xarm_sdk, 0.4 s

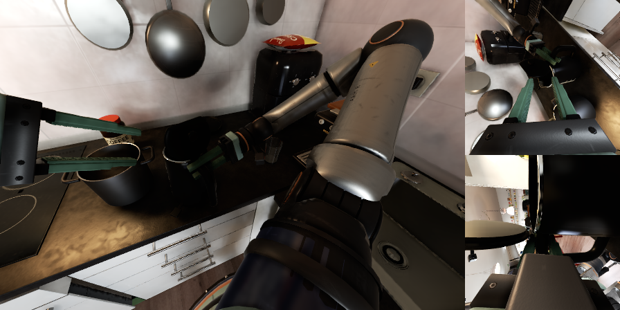R 329 -231 175, 36 90 -23, -14 -20 -97, 24. L 337 -127 323, 6 -78 -62, -18 61 -77, 38. Camera 89 -68 480, 43 -60 -67, -81 -59 0
right.set_servo_cartesian([328.8, -231.0, 174.8, -103.5, 3.2, -22.4])
right.set_gripper_position(251)
left.set_servo_cartesian([337.0, -126.5, 322.8, -128.8, -6.1, -170.6])
left.set_gripper_position(407)

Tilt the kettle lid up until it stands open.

right.set_servo_cartesian([329.7, -232.6, 189.7, -103.1, 2.9, -23.9])
right.set_gripper_position(0)
left.set_servo_cartesian([336.9, -126.2, 322.7, -128.8, -6.2, -170.6])
